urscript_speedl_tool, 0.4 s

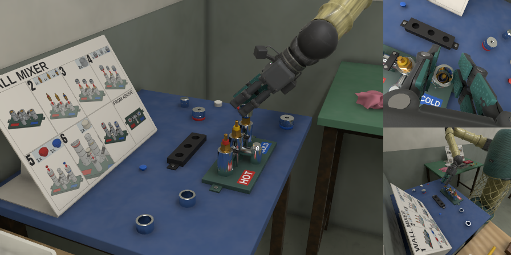R 124 409 953, -66 73 20, 29 0 96, 33. Camera 1390, -1 45 89, 100 1 0

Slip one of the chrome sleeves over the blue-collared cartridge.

speedl(in_tool([-0.017, -0.002, 0.018, 0.00, 0.00, 0.00]), a=5)
rq_move(201)
